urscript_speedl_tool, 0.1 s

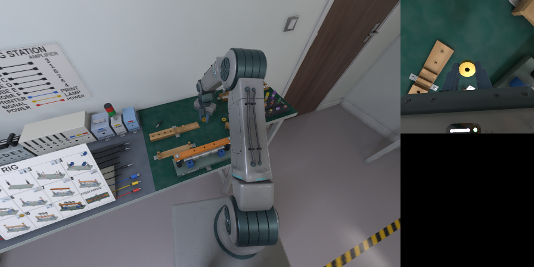R 24 669 638, 0 100 1, 88 0 -48, 27. Base. Head -9 52. Camera 771, 0 78 62, 100 0 0

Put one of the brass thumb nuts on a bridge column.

speedl(in_tool([-0.276, -0.039, -0.076, 0.00, 0.00, -1.26]), a=5)
rq_move(215)
set_base([0.000, 0.000, 0.00])
set_head([0.00, 0.00])
